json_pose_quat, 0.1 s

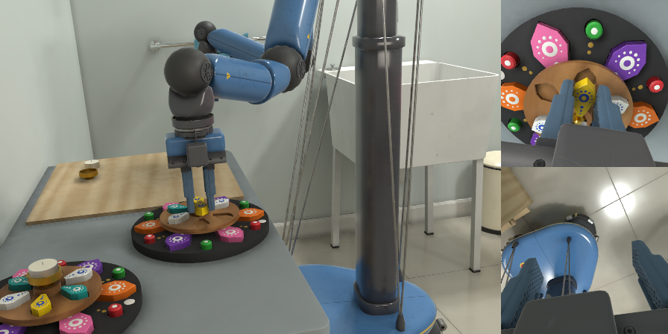R 362 -318 879, 0 0 -100, -17 -99 0, 94. L 345 637 876, 0 -1 -100, 99 14 0, 24. Base. Camera 267 1516 1207, -1 -95 -30, -100 3 -6
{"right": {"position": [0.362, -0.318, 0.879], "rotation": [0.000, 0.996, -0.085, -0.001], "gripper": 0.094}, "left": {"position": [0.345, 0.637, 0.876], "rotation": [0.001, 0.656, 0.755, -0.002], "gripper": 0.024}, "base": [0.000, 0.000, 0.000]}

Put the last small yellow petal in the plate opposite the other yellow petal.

{"right": {"position": [0.363, -0.318, 0.879]}, "left": {"position": [0.347, 0.637, 0.862], "gripper": 0.015}}
